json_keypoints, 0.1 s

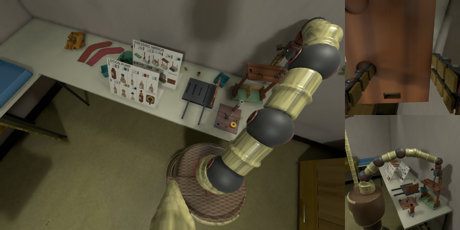R 669 -472 294, -1 -8 -100, 99 -11 0, 93. Base. Head 2 67. Camera 39 186 986, 39 1 -92, 3 -100 0
{"arm": {"points": [670.7, -463.5, 413.7, 613.2, -466.2, 294.4, 725.1, -478.8, 293.8]}, "base": [0.0, 0.0, 0.000], "head": [0.028, 1.166]}

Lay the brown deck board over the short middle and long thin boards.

{"arm": {"points": [669.2, -463.2, 408.7, 616.2, -466.0, 289.4, 718.8, -477.6, 288.8]}, "base": [0.0, -0.1, 0.000]}
